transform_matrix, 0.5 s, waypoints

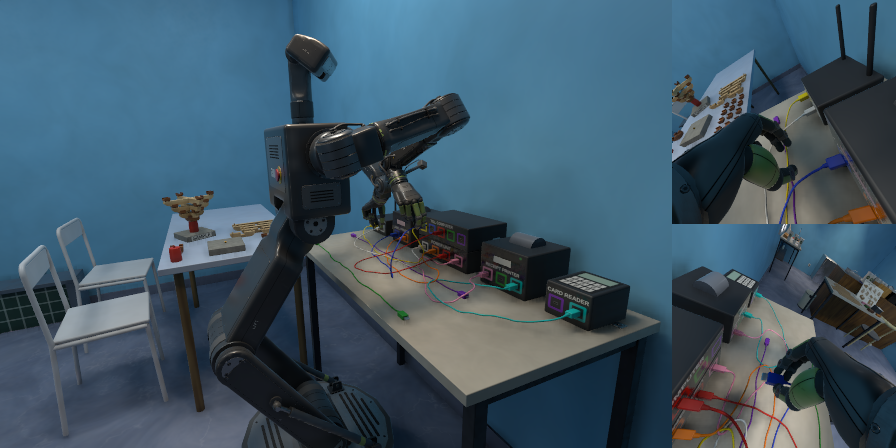R 354 -75 167, 15 -10 -98, -21 -98 7, 9, tips 15 34 124, 25 59 126, 6 58 125, -10 43 56, -22 42 50. L 397 275 86, 14 9 -99, 12 -99 -7, 28, tips 15 -25 124, 24 -69 125, 6 -68 125, -10 -40 65, -22 -39 60. Base. Camera -275 -993 444, 35 91 -24, 93 -37 -5
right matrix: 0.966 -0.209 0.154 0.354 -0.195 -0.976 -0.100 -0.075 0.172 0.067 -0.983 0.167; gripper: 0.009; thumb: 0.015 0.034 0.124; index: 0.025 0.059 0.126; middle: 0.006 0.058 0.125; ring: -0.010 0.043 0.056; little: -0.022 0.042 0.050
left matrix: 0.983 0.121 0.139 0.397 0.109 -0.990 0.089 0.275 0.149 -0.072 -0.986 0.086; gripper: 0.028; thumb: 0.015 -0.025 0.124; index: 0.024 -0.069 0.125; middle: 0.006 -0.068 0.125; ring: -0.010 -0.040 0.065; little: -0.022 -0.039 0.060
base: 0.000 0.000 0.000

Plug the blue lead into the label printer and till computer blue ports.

right matrix: 0.961 -0.228 0.158 0.377 -0.216 -0.972 -0.093 0.002 0.175 0.055 -0.983 0.133; gripper: 0.000; thumb: 0.018 0.059 0.114; index: 0.022 0.045 0.121; middle: 0.005 0.046 0.120
left matrix: 0.977 0.187 0.102 0.326 0.178 -0.980 0.092 0.367 0.117 -0.072 -0.991 0.093; gripper: 0.027; thumb: 0.015 -0.026 0.124; ring: -0.010 -0.040 0.066; little: -0.021 -0.040 0.060
